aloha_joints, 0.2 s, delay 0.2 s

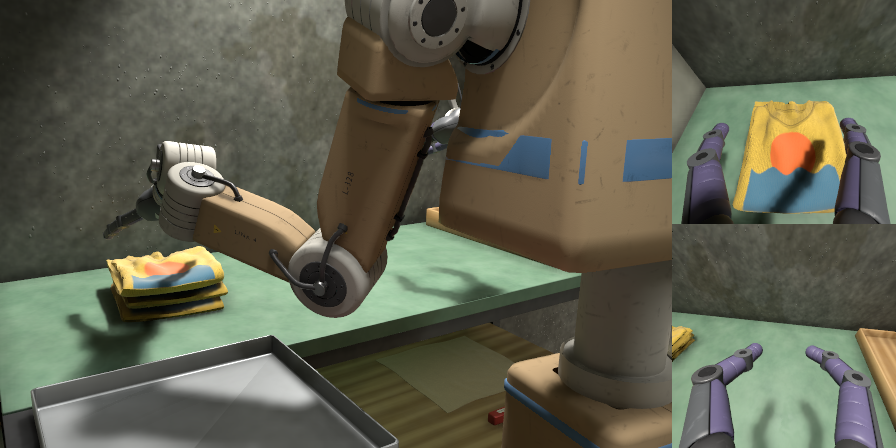R joints 56 11 -84 108 47 -82 120, 513 -16 1038, 87 21 -44, 23 -97 0, 50, tips 0 -33 146, 0 33 146. L joints 19 0 44 103 -48 -59 102, 530 449 930, 84 8 -53, 10 -100 0, 126, tips 0 75 146, 0 -74 147. Torso joints 525. Base. Camera -462 561 1175, 89 -39 -24, -39 -92 1
[0.329, -0.007, 0.764, 1.790, -0.839, -1.028, 1.772, 1.00, 0.000, 0.075, 0.146, 0.000, -0.074, 0.147, 0.983, 0.186, -1.464, 1.890, 0.823, -1.437, 2.091, 0.40, 0.000, -0.033, 0.146, 0.000, 0.033, 0.146, 0.525, 0.000, 0.000, 0.000]

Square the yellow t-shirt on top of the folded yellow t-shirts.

[0.375, 0.067, 0.845, 1.702, -0.946, -1.002, 1.806, 1.00, 0.000, 0.075, 0.146, 0.000, -0.074, 0.147, 0.983, 0.186, -1.464, 1.890, 0.823, -1.437, 2.091, 0.40, 0.000, -0.033, 0.146, 0.000, 0.033, 0.146, 0.525, 0.000, 0.000, 0.000]
